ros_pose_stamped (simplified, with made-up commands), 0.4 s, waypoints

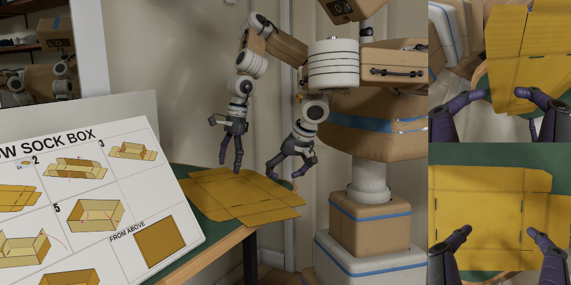R 428 -57 66, 21 4 -98, 15 -99 0, 100, tips 0 -59 146, 0 58 146. L 297 53 42, 20 -42 -89, 97 21 13, 46, tips 0 31 130, 0 -31 131. Base. Camera 660 1043 379, -17 -96 -21, -98 18 -6
right_pose: {position: {x: 0.4279, y: -0.0573, z: 0.0663}, orientation: {x: -0.991, y: -0.077, z: -0.109, w: 0.011}}
right_gripper: {position: 0.0998}
right_thumb: {thumb_x: 0.0000, thumb_y: -0.0586, thumb_z: 0.1462}
right_index: {index_x: 0.0000, index_y: 0.0578, index_z: 0.1465}
left_pose: {position: {x: 0.2969, y: 0.0535, z: 0.0416}, orientation: {x: 0.622, y: 0.745, z: -0.098, w: 0.218}}
left_gripper: {position: 0.0458}
left_thumb: {thumb_x: 0.0000, thumb_y: 0.0314, thumb_z: 0.1303}
left_index: {index_x: 0.0000, index_y: -0.0310, index_z: 0.1305}
base: {forward: 0.0000, left: 0.0000, turn_left: 0.000}

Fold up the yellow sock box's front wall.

right_pose: {position: {x: 0.4317, y: -0.0478, z: 0.0563}, orientation: {x: -0.989, y: -0.086, z: -0.121, w: 0.013}}
right_gripper: {position: 0.0997}
right_thumb: {thumb_x: 0.0000, thumb_y: -0.0588, thumb_z: 0.1456}
right_index: {index_x: 0.0000, index_y: 0.0576, index_z: 0.1464}
left_pose: {position: {x: 0.2952, y: 0.0334, z: 0.0416}, orientation: {x: 0.632, y: 0.732, z: -0.104, w: 0.231}}
left_gripper: {position: 0.0461}
left_thumb: {thumb_x: 0.0000, thumb_y: 0.0313, thumb_z: 0.1307}
left_index: {index_x: 0.0000, index_y: -0.0314, index_z: 0.1306}
